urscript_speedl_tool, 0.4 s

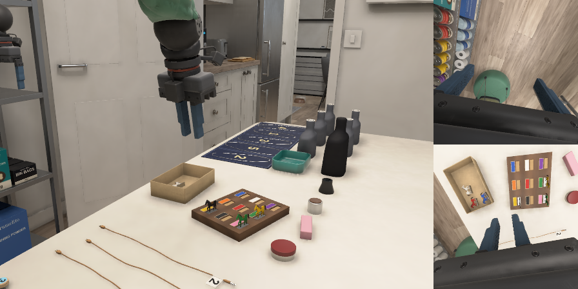R -48 202 757, 11 99 13, 80 -1 -60, 24. L -690 183 1252, 0 100 0, 94 0 -34, 110. Camera 393, 0 29 96, 100 -1 0

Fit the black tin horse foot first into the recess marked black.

speedl(in_tool([-0.016, 0.095, 0.173, -0.03, 0.13, 0.23]), a=5) # right
rq_move(200) # right
speedl(in_tool([0.000, 0.000, 0.000, 0.00, 0.00, 0.00]), a=5) # left
rq_move(0) # left
